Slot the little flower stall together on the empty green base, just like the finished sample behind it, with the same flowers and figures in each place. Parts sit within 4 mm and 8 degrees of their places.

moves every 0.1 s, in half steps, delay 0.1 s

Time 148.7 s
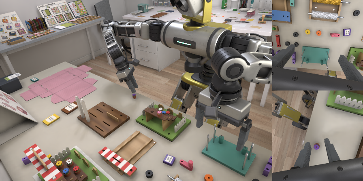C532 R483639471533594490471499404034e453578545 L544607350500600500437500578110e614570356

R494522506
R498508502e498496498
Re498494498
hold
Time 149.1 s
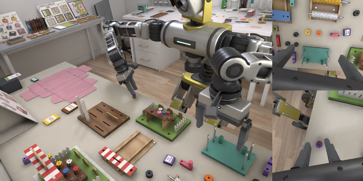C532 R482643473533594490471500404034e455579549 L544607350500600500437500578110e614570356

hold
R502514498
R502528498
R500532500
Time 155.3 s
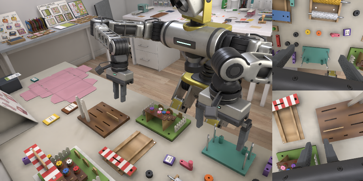C532 R467618422487598486428500569030e449562496 L544607350500600500437500578110e614570356

R403486520511500491500
R403486520511500491500
R401486520509500491500
R405488519509500491500
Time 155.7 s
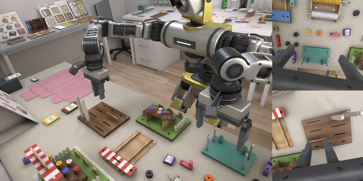C532 R446615427495600494428500569030e448563502 L544607350500600500437500578110e614570356

R411488517510500493500
R433500511508500495500
R458520507
R480526504
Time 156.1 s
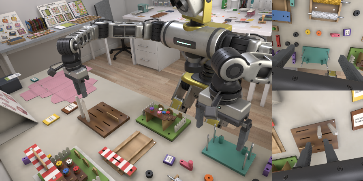C532 R429614430500600500428500570030e448564500 L544607350500600500437500578110e614570356

hold
R500502500
hold
hold
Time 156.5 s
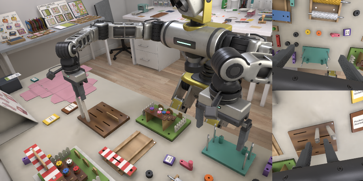C532 R427616430500600500428500569030e447566499 L545607350500600500437500578110e614570356

R500520498
R502542498
R502556500e496520500
R500556500e498514502
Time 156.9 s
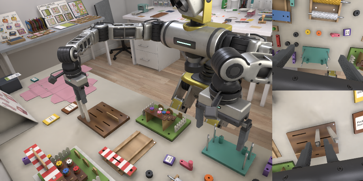C532 R428622430500600500428500569030e447568499 L544607350500600500437500578110e614570356

R500548500e498516498
R500534500
R500516500
hold
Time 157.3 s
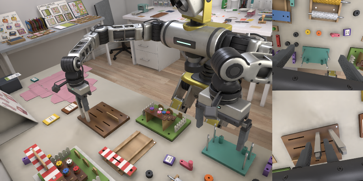C532 R428632430500600500428500569030e447572499 L544607350500600500437500578110e614570356

hold
R500500500500500500470
hold
hold
hold
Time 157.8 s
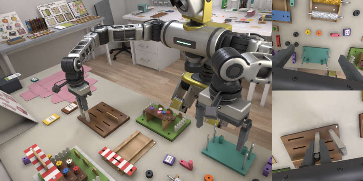C532 R428632430500600500428500569011e447572499 L544607350500600500437500578110e614570356

R500488500
R502466500
R517450493
R545446484
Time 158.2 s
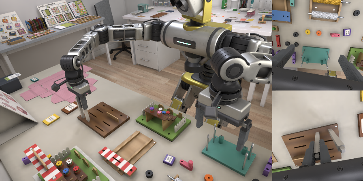C532 R428628430500600500428500569011e447570500 L544607350500600500437500578110e614570356

R570454474
R588466469
R596476466
R596478466
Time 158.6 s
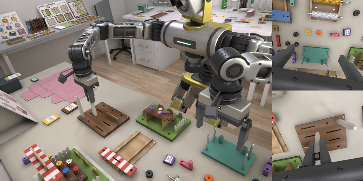C532 R441619425499600500428500569011e448565497 L545607350500600500437500578110e614570356

R596478466
R596478466
R596478466
R596478466
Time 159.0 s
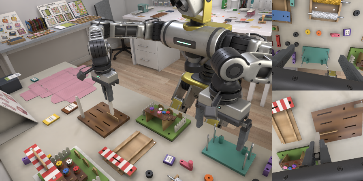C532 R462614418499600500428500569011e451562489 L544607350500600500437500578110e614570356

R596480466e530476448
R594478467
R594478467
R596478466
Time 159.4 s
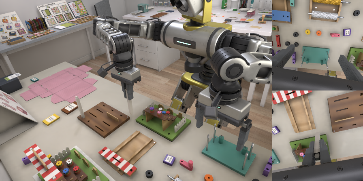C532 R483609410499600500428499569011e457557478 L544607350500600500437500578110e614570356

R596480466
R596484466
R588504469
R576538472
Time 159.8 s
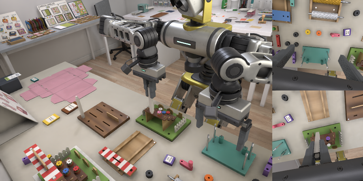C532 R504605403499600500428499569011e468553465 L544607350500600500437500578110e614570356

R553568480
R525586490
R508582499
R502564502
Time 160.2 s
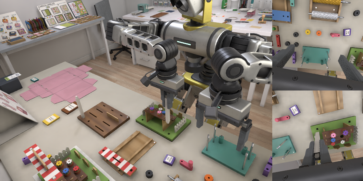C532 R516618399499600500428499570011e474559457 L545607350500600500437500578110e614570356

R500540500
R500522500
R500512500
hold
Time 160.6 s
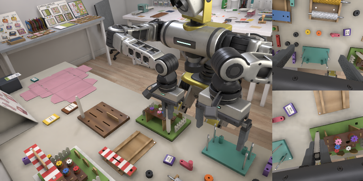C532 R516628399500600500428500569011e473564456 L544607350500600500437500578110e614570356

hold
hold
R500504500
R500508500
R500510500
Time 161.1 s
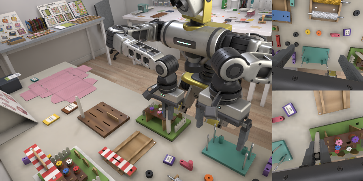C532 R516629399500600500428500569011e473564456 L544607350500600500437500578110e614570356

R500510500
R500512500
R500510500
R500506500
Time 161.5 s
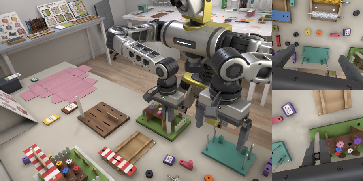C532 R516631399500600500428500569011e473565455 L544607350500600500437500578110e614570356

hold
hold
R500500500500500500515
R500500500500500500513
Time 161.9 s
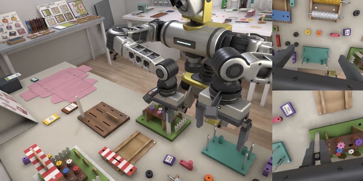C532 R516632399500600500428500569011e473566455 L544607350500600500437500578110e614570356

hold
hold
R500496500
R500476500
R498450500
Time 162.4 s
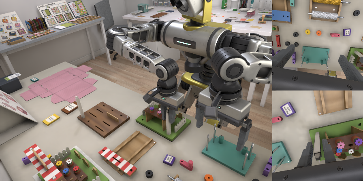C532 R516631399500600500428500569024e473566455 L544607350500600500437500578110e614570356

R496422500
R490406505
R469410512
R442428523
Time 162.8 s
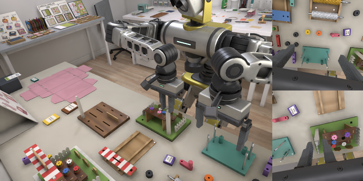C532 R515616399500600500428500569024e473558458 L545607350500600500437500578110e614570356

R418460532
R405488540500500500506
R401504540
R401508540
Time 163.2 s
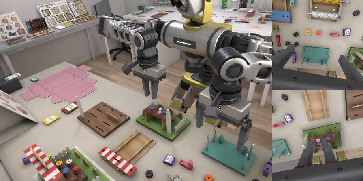C532 R499606406500600499428500570030e464554469 L545607350500600500437500578110e614570356

R401508542502500500500
R399508542
R399508540
R401506540
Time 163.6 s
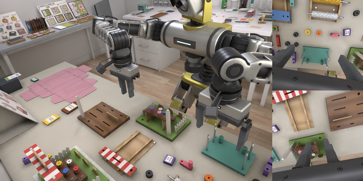C532 R477608415500600500428500569030e454558483 L544607350500600500437500578110e614570356

R401506540
R399508540
R399508540
R401508540
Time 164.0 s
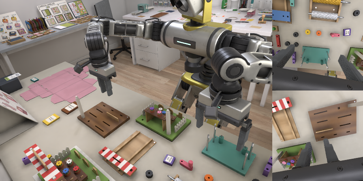C532 R455609423500600500428500569030e449561495 L544607350500600500437500578110e614570356

R401508540e493506533
R401508540e496502528
R403506540
R412510535
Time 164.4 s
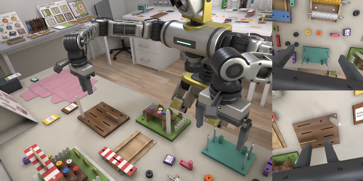C532 R433611432500600500428500569030e448563503 L544607350500600500437500578110e614570356

R440522525
R469532512
R488522503
R498508500
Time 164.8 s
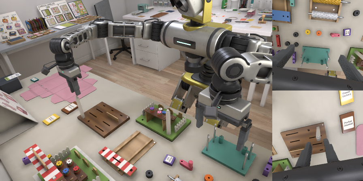C532 R420615438500600500428500569030e447566504 L544607350500600500437500578110e614570356

hold
hold
R500520500
R500542500
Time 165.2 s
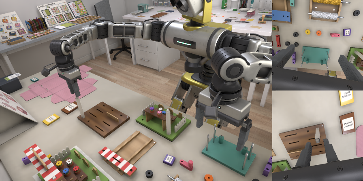C532 R419616438500600500428500569030e447566504 L544607350500600500437500578110e614570356

R500556500
R500556500
R500548500
R500534500
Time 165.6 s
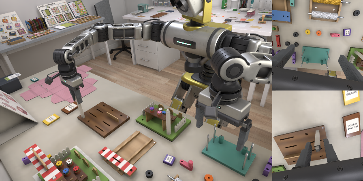C532 R419627438500600500428500569030e446571505 L544607350500600500437500578110e614570356

R500518500
hold
hold
R500498500500500500470
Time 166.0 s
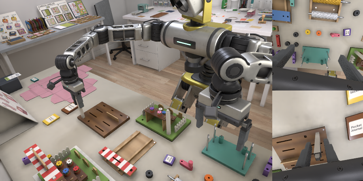C532 R419632438500600500428500570030e446573505 L544607350500600500437500578110e614570356

hold
R500500500
hold
R500496500
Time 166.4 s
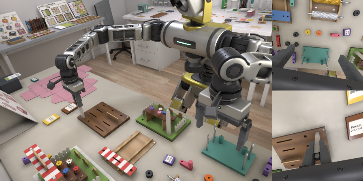C532 R419632438500600500428500569011e446573505 L544607350500600500437500578110e614570356

R502478500
R506456500
R526440494
R551438490
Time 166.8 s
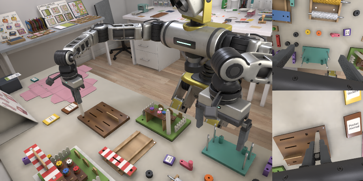C532 R420625438500600500428500570011e446571505 L544607350500600500437500578110e614570356

R579458484
R595482483
R601494480
R603496480
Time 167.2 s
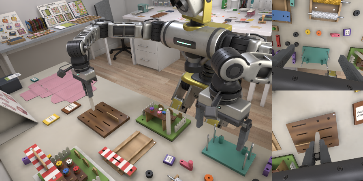C532 R438618434499600500428499570011e447566506 L544607350500600500437500578110e614570356

R603498478e504486480
R603498478e506484473
R603496480e507486467
R603496480e509490461
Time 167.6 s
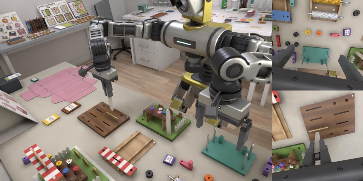C532 R461617430499600500428500570011e447563502 L544607350500600500437500578110e614570356

R601496480e512490453
R599500480e516488449
R589520483e516498449
R573542486e513510455
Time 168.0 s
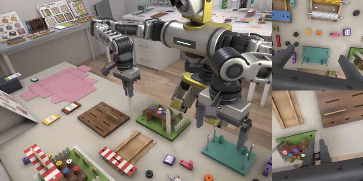C532 R482617426499600500428499570011e450561492 L545607350500600500437500578110e614570356

R543550491
R518544497
R504530500
R500516500
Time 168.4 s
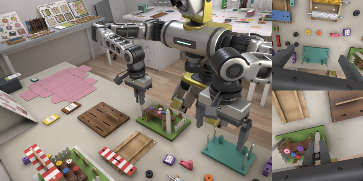C532 R491627424500600500428500570011e452564484 L544607350500600500437500578110e614570356

R498508500
hold
R500500500
hold
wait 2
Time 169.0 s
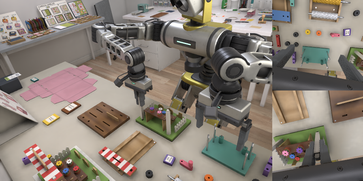C532 R491628424500600500428500570011e452565484 L544607350500600500437500578110e614570356

R500504500
R500510500
R500512500
R500512500
R500512500
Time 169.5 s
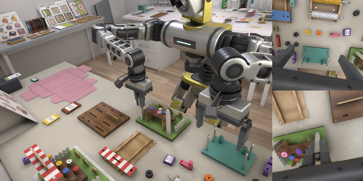C532 R491630424500600500428500570011e452566484 L544607350500600500437500578110e614570356

R500510500
R500506500
hold
hold
R500502500500500500514
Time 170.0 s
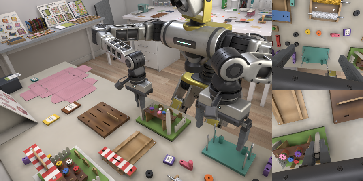C532 R491632424500600500428500570011e452567484 L545607350500600500437500578110e614570356

R500502500500500500513
hold
hold
R500488500
